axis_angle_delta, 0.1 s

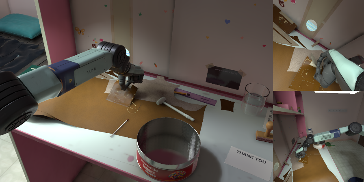R 182 843 30, 0 1 -100, 15 99 1, 0, tips 18 35 106, 21 48 107, 6 44 63, -10 41 57, -22 41 51. Camera 566 71 675, -33 72 -61, 91 42 0

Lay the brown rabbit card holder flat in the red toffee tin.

position: 1.8 -1.6 5.9; rotation: -0.88 0.36 -0.30 0.1; thumb: 0.0 0.3 -0.1; index: 0.0 -0.5 -0.3; middle: 0.0 0.0 0.0; ring: 0.0 0.2 -0.1; little: 0.0 0.0 0.0
